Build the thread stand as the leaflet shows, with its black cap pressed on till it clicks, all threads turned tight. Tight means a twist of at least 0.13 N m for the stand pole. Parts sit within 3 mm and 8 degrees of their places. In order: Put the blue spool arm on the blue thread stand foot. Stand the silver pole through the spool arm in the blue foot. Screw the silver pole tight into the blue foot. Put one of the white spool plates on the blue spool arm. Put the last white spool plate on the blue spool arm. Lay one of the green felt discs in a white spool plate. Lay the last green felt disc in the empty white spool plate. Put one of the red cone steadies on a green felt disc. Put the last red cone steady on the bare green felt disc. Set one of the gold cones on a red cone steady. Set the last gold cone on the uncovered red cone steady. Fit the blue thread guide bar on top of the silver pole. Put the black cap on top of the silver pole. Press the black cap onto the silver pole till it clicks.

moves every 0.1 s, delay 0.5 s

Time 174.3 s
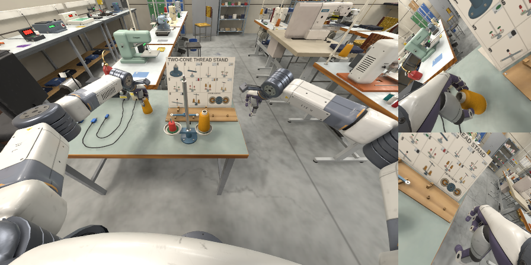C548 R563602381500600500501500600042t515508617i515586618m506544574r491541566l478539559e613558290 L420616421500600500499500400041t515481624i524426625m506426625r490460563l479461557e399563317

L525475475e483487489
L530473471t501485497r500499497l500499498
L532473469
L531473468
L530473467r500499499l500499499
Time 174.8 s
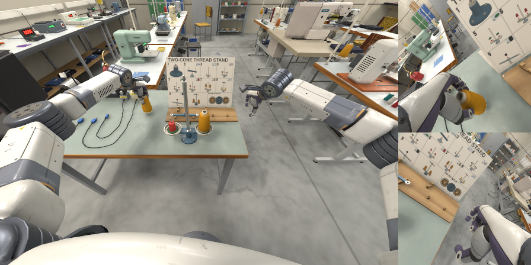C548 R563603381500600500501500600042t515508617i515586618m506544574r491541566l478539559e613559290 L423610417500600500499500400040t515482624i524427625m506427625r490459559l479460554e396560315

L531473467
L531474467499501500500
L531474466e498489499
L531475466e499489499
L531475466e501488501
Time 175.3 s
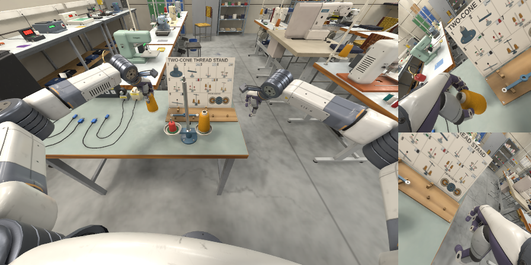C548 R563603381500600500501500600042t515508617i515586618m506544574r491541566l478539559e613559290 L439596401500600501499501400040t515482624i523427625m506427625r490458557l478459552e389554310

L532477465
L531480466
L527491470
L521500475
L514504482
